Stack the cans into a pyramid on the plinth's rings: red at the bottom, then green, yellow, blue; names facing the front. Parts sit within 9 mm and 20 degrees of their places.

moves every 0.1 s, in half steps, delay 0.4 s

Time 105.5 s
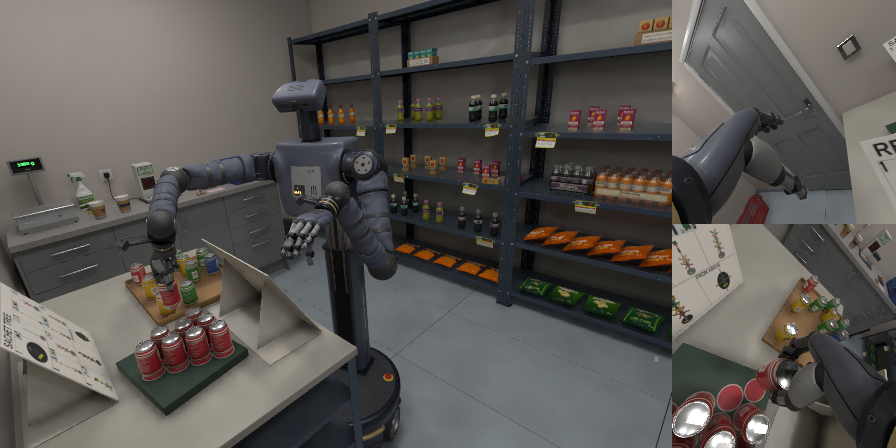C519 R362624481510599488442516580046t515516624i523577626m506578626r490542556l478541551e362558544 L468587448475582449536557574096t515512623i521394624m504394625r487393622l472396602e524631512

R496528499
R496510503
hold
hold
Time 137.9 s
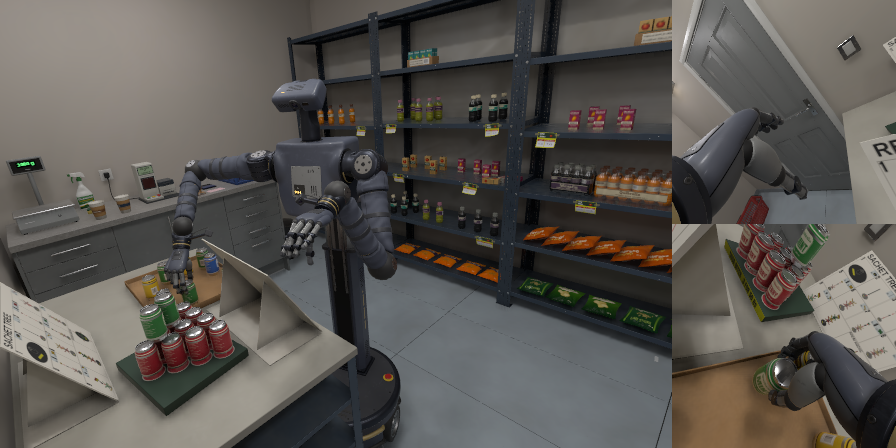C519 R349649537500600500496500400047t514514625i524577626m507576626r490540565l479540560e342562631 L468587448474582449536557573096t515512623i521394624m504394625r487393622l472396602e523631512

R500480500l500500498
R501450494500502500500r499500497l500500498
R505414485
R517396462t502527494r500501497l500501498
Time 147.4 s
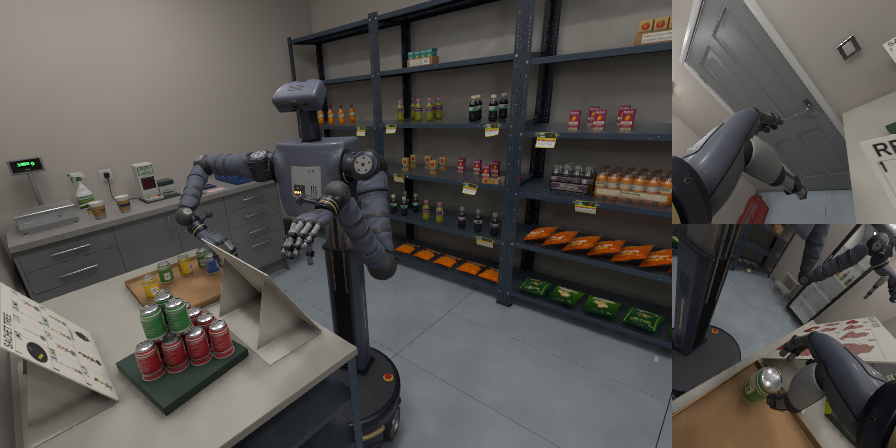C519 R378640566516598494592483464062t515508624i524585625m506585625r490540566l478539560e347559642 L468587448474582449536557573096t515512623i521394624m504394625r487393622l472396602e523631512

R502512502i500488500m500488500
Rt500511500i500489500m500489500
Rt500505499i500499500m500499499l501500499
R498502500t501516498i499496499m500496498r500500498l501500498
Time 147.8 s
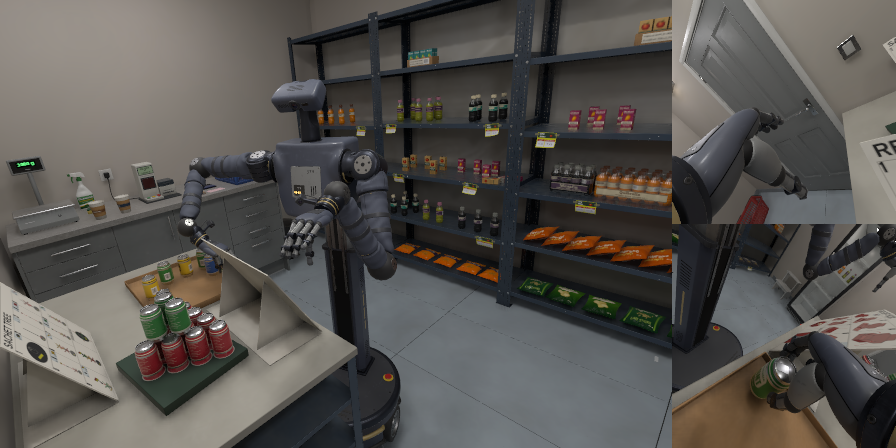C519 R378650565517598494592482464052t515513624i524580625m506580625r490540566l478539560e345561638 L468587448474582449536557573096t515512623i521394624m504394625r487393622l472396602e523631512

Rt502526494i498491498m500491496r500500497l501500497
R498500500t502526494i498488497m500488496
R500488500t502527494i499485497m500486496r500500497l501500497
R502468500r500500497
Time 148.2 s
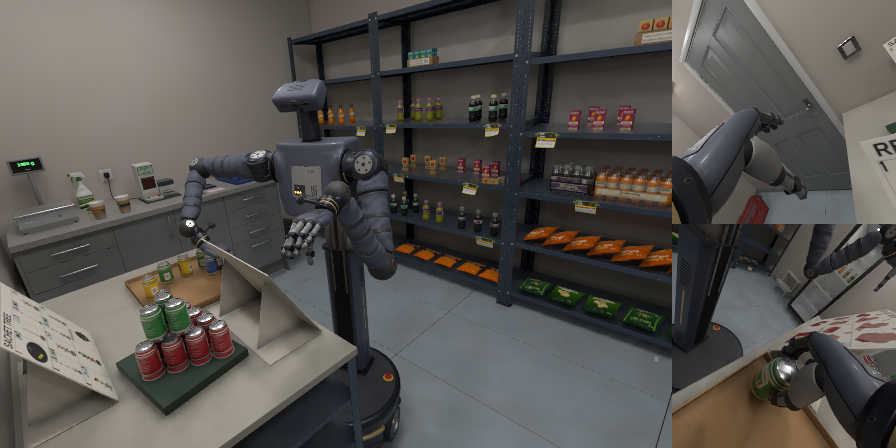C519 R378650566516598494592483464047t515515624i524578626m506577625r490540565l479539559e345561638 L468587448474582449536557573096t515512623i521394624m504394625r487393622l472396602e523631512

R502434500l500500498
R502402500i498486498r500500497l500500498
R500386500
R500382502t503527494r500501497l500501498e524494542
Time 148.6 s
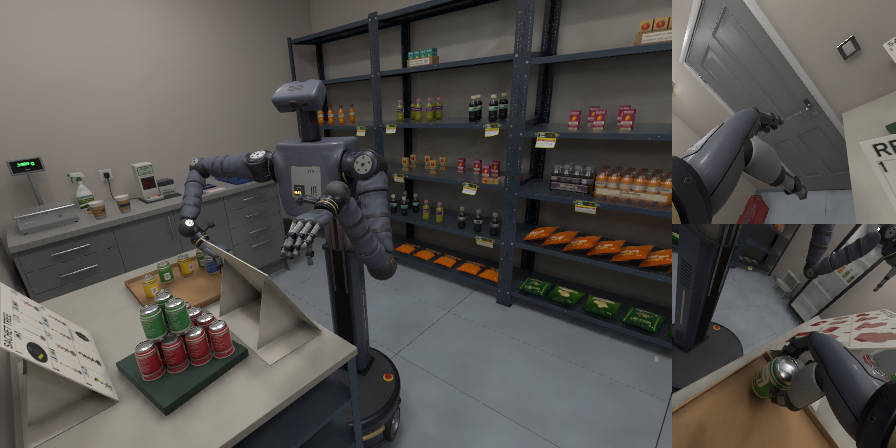C519 R378647566516598494592483464046t515516624i524577625m506577625r490540561l479539556e345561639 L468587448474582449536557573096t515512623i521394624m504394625r487393622l472396602e523631512

R502384500500502500500e523502536
R502384500500506500500e520504529
R500384500500508500500r499501499l500501498e514506522
R500384500500508500500
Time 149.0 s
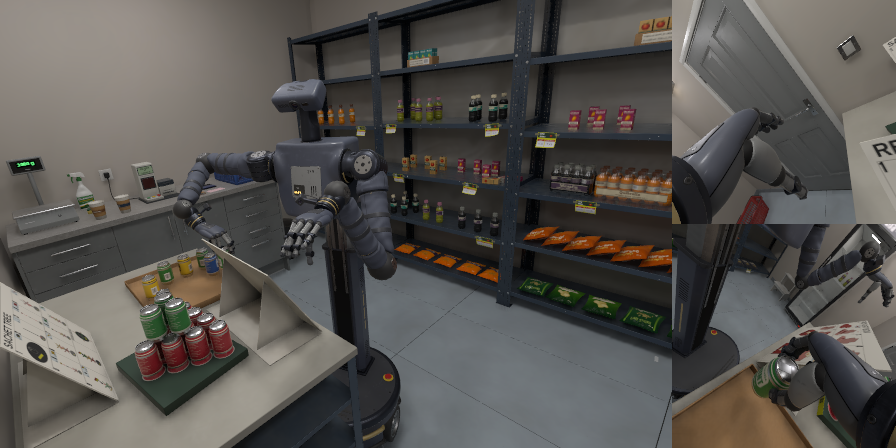C519 R378624566516599494592483464046t515516624i524577625m506577625r490540559l479540553e351558649 L468587448474582449536557573096t515512623i521394624m504394625r487393622l472396602e523631512

R502386500502508500500
R502386500502508498500m500487497r500501499
R500394498500508498500
R500410498500508500500
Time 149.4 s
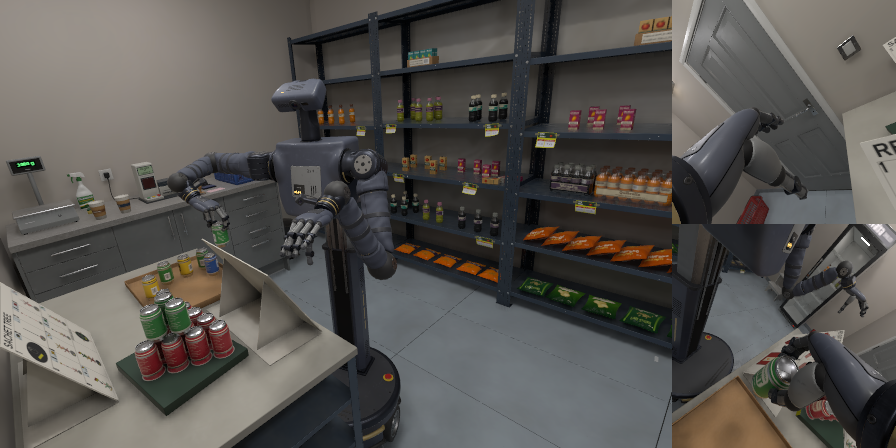C519 R378596566515599492590483459046t515516624i524577625m506576625r490542557l478541551e355559654 L468587448474582449536557573096t515512623i521394624m504394625r487393622l472396602e523631512

R502442487500510500500
R503474471500510500500
R504492434502508500500
R505498401502508500500
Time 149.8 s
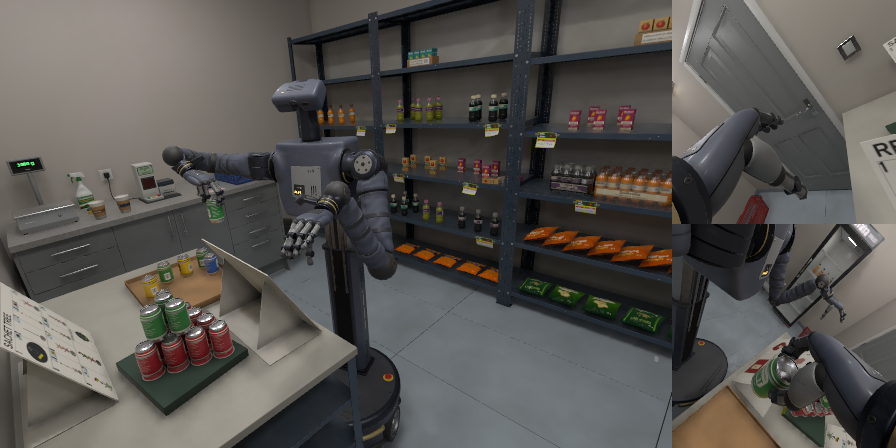C519 R378575565514599492587483453046t515516624i524577625m506576625r490542556l478541551e353559651 L468587448474582449536557573096t515512623i521394624m504394625r487393622l472396602e523631512

R507500376500508500500
R507502366498510500500
R509500366498510500500e466486378
R509498368498510500500
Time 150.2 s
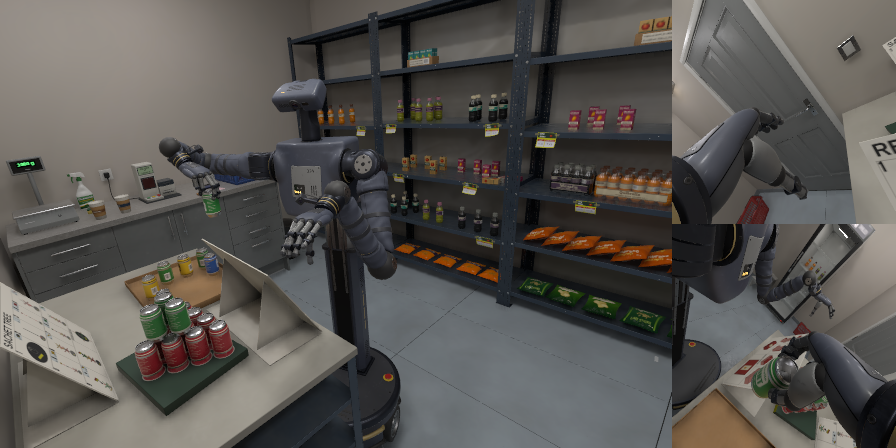C519 R379573550514599492584484447046t516516624i524577625m506576625r490542556l478541551e346557640 L468587448475582449536557573096t515512623i521394624m504394625r487393622l472396602e523631512

R507498366498510502500
R506500364498508502500
R506500364498508500500e507488378
R507502366498510500500e516484385
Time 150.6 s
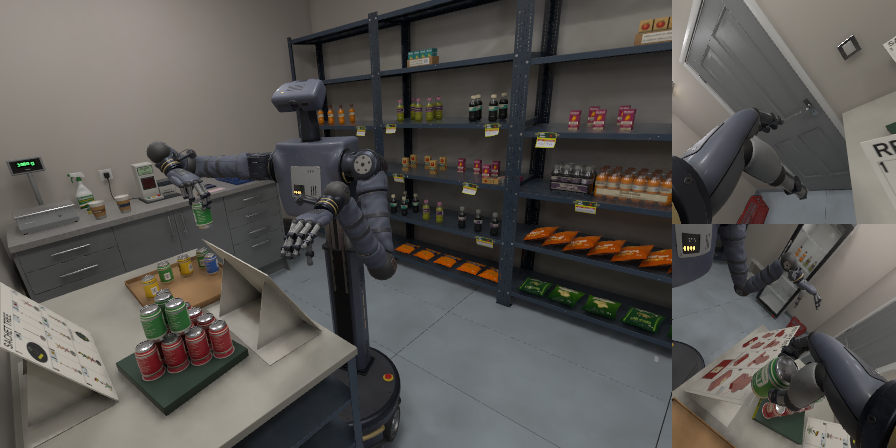C519 R381573521514599491580484442046t516516624i524577625m506576625r490542556l478541551e338554613 L468587448475582449536557573096t515512623i521394624m504394625r487393622l472396602e523630512

R507504368498510502500e525488387
R506514375498510502500e531494396
R505542399498510500500e527510419
R503570430498510500500e518522454
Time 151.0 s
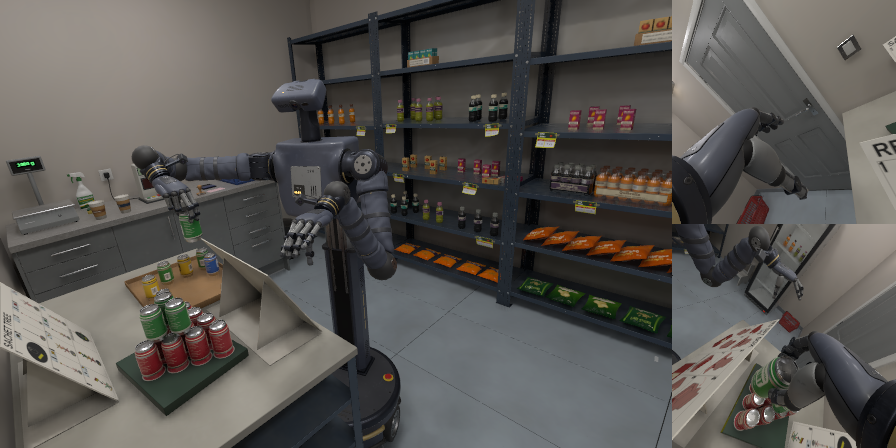C519 R382574495513599491576484438046t516516624i524577625m506576625r490542556l478541551e339552587 L468587448475582449536557574096t515512623i521394624m504394625r487393622l472396602e523631512

R499588464498508502500
R496596489498508502500
R496598501498508500500
R499598504e496542511
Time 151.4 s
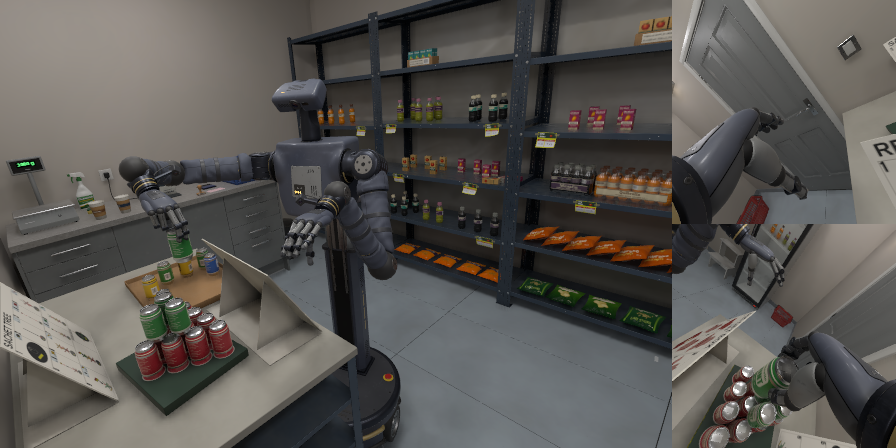C519 R384585472512599490572484432046t516516624i524577625m506576625r490542556l478541551e345553569 L468588448474582449536557574096t515512623i521394624m504394625r487393622l472396602e523631512

R500592502e499534506
R502584500
R500560500
R500530500
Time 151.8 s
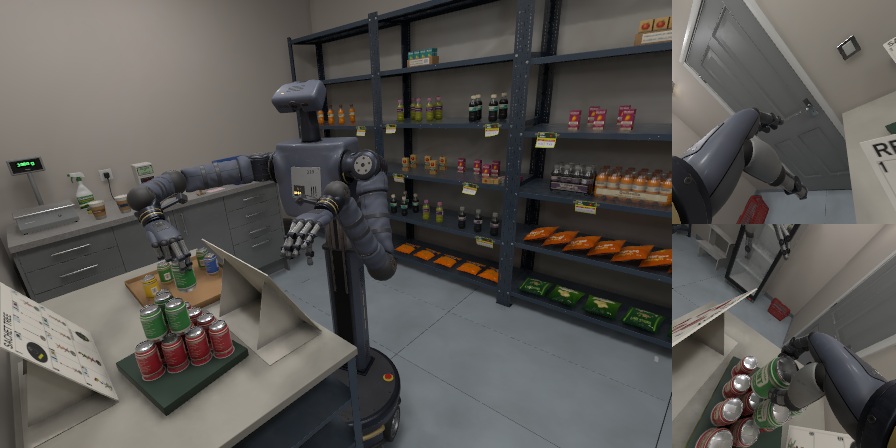C519 R383606472512599489569484429046t516516624i524577625m506576625r490542556l478541551e344562569 L468587448474582449536557573096t515512623i521394624m504394625r487393622l472396602e523631512

R500508502
R500500502
hold
R500498500
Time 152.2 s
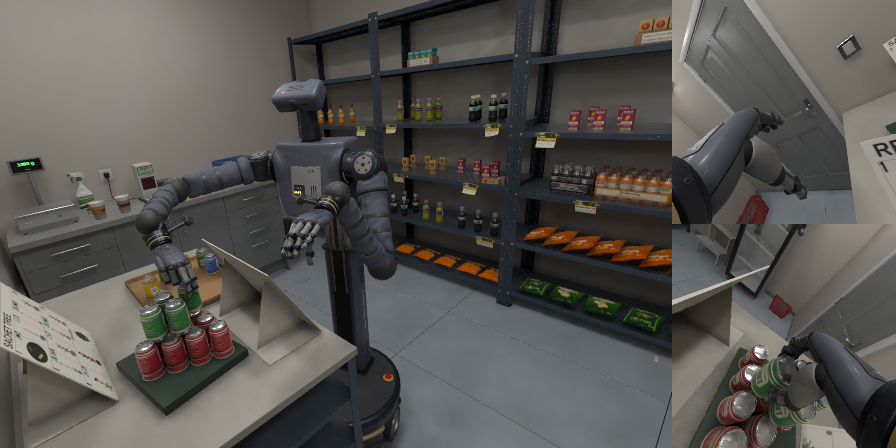C519 R384617471511599489569484429046t516516624i524577625m506576625r490542556l478541551e345568570 L468587448474582449536557574096t515512623i521394624m504394625r487393622l472396602e523631512

R500500500
R500506498500502502500
R497514496
R497514496500500500500t501527494r500501500l500501500
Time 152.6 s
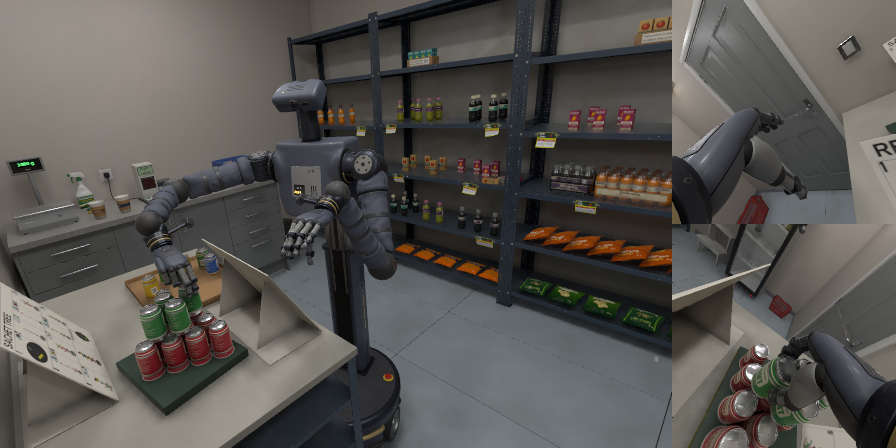C519 R384617472511599489569484429046t516516624i524577625m506576625r490542556l478541551e345568570 L468587448474582449536557573096t515512623i521394624m504394625r487393622l472396602e523631512

R497512496t500521496i498489498m500490498
R500508498t500507499i499496499m500497499r500500499l501500500
R500506500t501499500i500501500m500501500r500499500l500499500
Rt501498500i500502500m500502500
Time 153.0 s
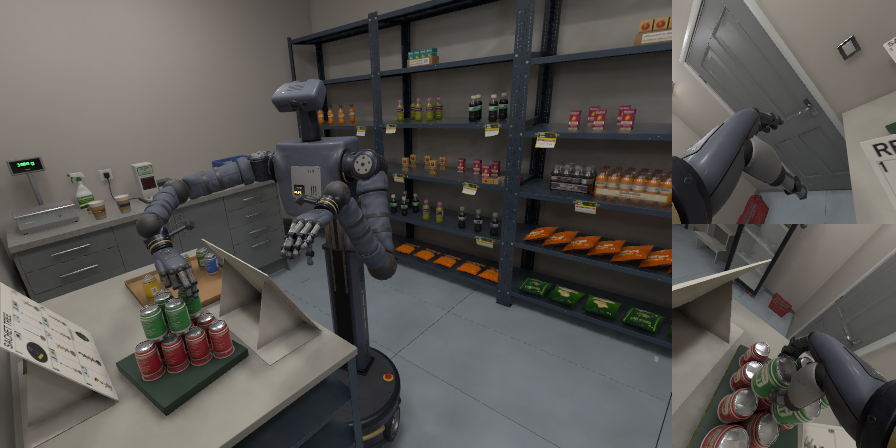C519 R383620471511599489568484429046t515516624i524577625m506576625r490543556l478542551e345570569 L468587448474582449536557573096t515512623i521394624m504394625r487393622l472396602e523631512

Rt501497500i500503500m500503500
Rt500496500i500504500m500504500
Rt500496500i500505500m500505500r500500503l501499503
Ri500503500r500499503
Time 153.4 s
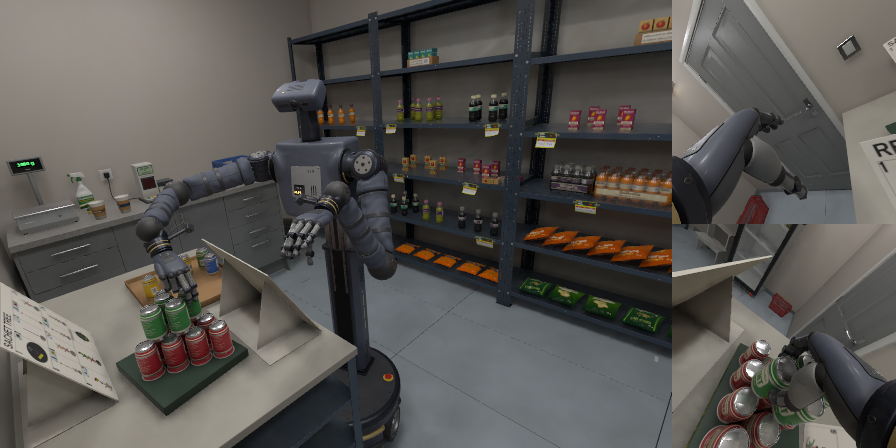C519 R383621470511599489568484429050t515514624i524578625m506578625r490542556l478541551e345570569 L468587448474582449536557573096t515512623i521394624m504394625r487393622l472396602e523631512

Rt500499500r500499507l501498506
R500492502t500498500i500502500m500502500
R500478502
R500454502t500499500r500500502l500500502
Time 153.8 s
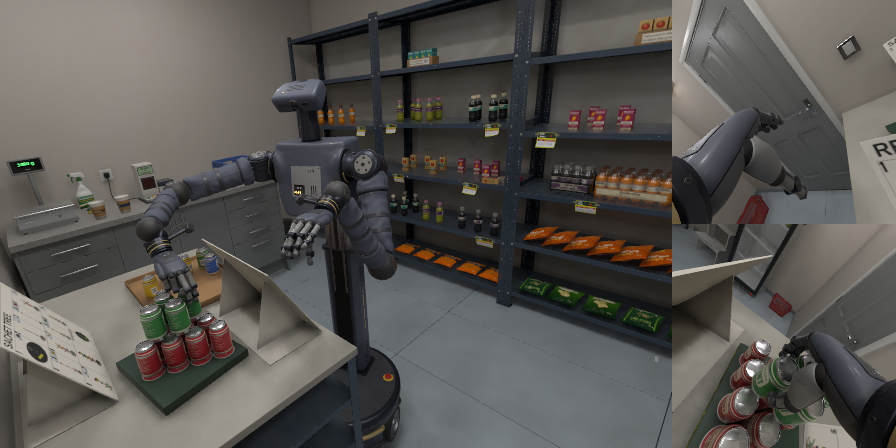C519 R383621471511599489568484429059t515510624i524583625m506583625r490541558l478540553e345570569 L468587448474582449536557573096t515512623i521394624m504394625r487393622l472396602e523631512

R500430502r500500502e494464503
R496428513r500500502l501500502e490462514
R490452531500498500500
R479472561502494502500l500500501
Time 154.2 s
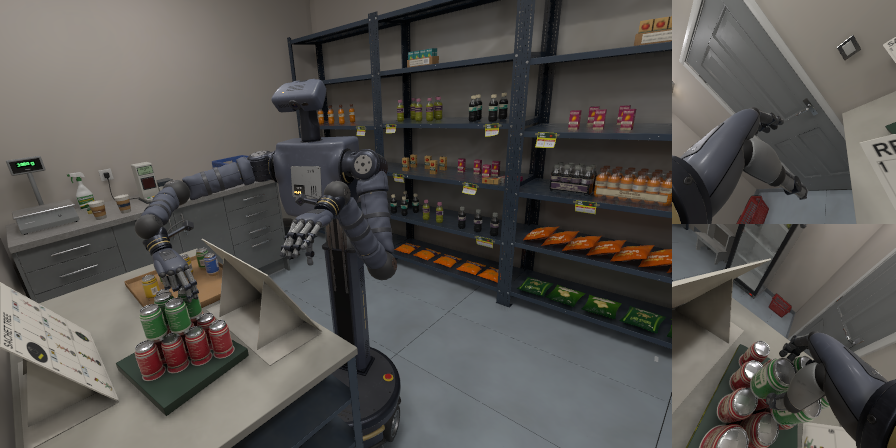C519 R383616471511599489568484429062t515508625i524585625m506585625r490541564l478539557e345568569 L468587448474582449536557573096t515512623i521394624m504394625r487393622l472396602e523631512

R467482594502490502500
R461482615502488502500
R459482626502488502500e479488610
R460482628505486503500
